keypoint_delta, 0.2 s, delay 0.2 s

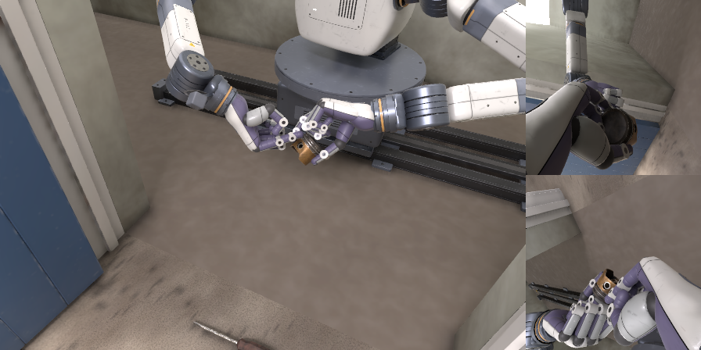R 66 408 579, 100 -3 1, 3 96 -27, 0, tips 22 44 80, 18 53 126, 6 44 75, -10 41 67, -22 39 60. L 85 435 567, -68 68 -28, 66 39 -64, 23, tips 18 -14 125, 16 -71 124, 7 -34 71, -10 -43 56, -22 -42 51. Base. Camera 746, 0 67 74, 100 -1 0

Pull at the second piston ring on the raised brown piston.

R521499500497484508500484508t500500500i502481493m500500500r500500500l500500501 L492506496496497508513508490t501452483i505539483m499495513r500500500l500500500 B500500500
